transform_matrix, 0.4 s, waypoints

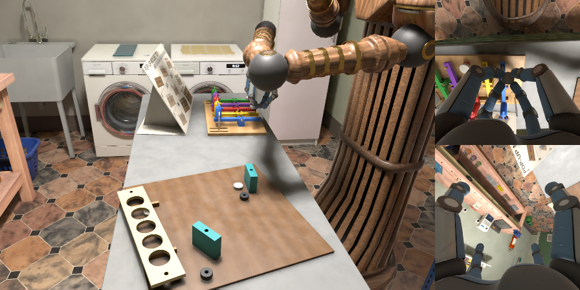R 773 -206 614, 57 3 -82, -1 100 3, 195, tips 0 -110 179, 109 0 179, 0 109 179, -109 0 179. L 388 -152 119, 0 1 -100, -58 81 1, 26, tips 0 24 177, 22 0 177, 0 -21 177, -22 0 177. Base. Camera 897 1077 611, -23 -85 -46, -97 25 3
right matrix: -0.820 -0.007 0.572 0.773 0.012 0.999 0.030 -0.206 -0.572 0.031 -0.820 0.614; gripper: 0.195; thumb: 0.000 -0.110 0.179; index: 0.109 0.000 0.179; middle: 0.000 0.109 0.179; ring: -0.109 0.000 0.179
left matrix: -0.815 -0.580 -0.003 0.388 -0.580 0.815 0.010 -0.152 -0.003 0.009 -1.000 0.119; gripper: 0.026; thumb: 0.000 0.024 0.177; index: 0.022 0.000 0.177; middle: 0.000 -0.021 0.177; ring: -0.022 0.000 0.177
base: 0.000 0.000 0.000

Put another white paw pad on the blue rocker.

right matrix: -0.821 -0.008 0.572 0.773 0.011 0.999 0.030 -0.206 -0.571 0.031 -0.820 0.614
left matrix: -0.820 -0.572 0.002 0.384 -0.572 0.820 0.003 -0.165 -0.003 0.001 -1.000 0.101; gripper: 0.010; thumb: 0.000 0.020 0.175; index: 0.014 -0.001 0.174; middle: 0.000 -0.016 0.174; ring: -0.015 0.000 0.173
